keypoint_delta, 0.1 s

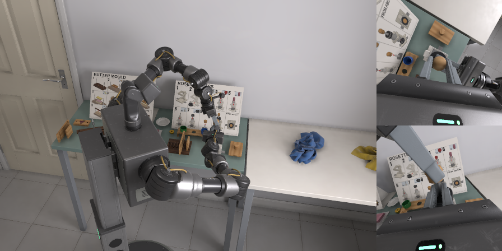R 169 1191 1516, 20 9 98, 98 0 -20, 13. L 168 1145 1515, 38 93 3, 8 0 -100, 32. Base. Camera 1368, 1 61 79, 100 -1 0

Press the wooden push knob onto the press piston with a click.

R500502500513504497488504502 L500504500499500510501500491 B500500500
